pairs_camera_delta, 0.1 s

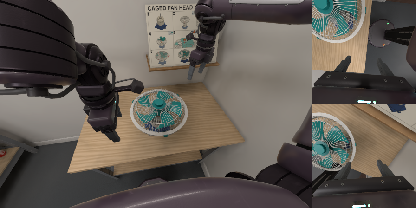R 200 -153 527, 0 66 75, 77 -48 42, 80. L -126 70 338, 0 65 76, 16 75 -65, 80. Base. Head -10 49. Camera 632, 0 -66 -75

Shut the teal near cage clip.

done
